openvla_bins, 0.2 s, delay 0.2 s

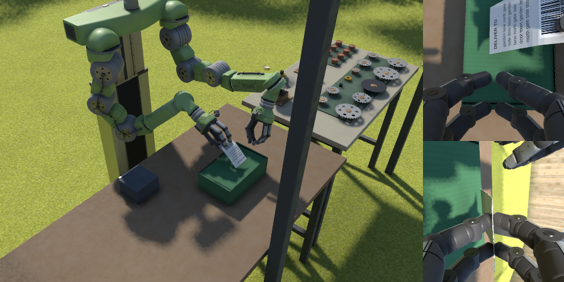R 58 7 1655, 70 70 -18, 34 -53 -78, 0, tips 18 -6 145, 18 6 146, -18 6 146, -18 -6 146. L 179 0 1679, -28 91 32, -77 -41 49, 4, tips 19 10 147, 18 -10 146, -18 -9 146, -18 10 146. Base. Camera 2002, 1 -78 -63

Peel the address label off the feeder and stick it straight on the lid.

131 139 130 128 128 128 0 128 128 128 128 128 128 128 128 128 128 128 128 117 143 120 128 128 128 9 128 128 128 128 128 128 128 128 128 128 128 128 128 128 128
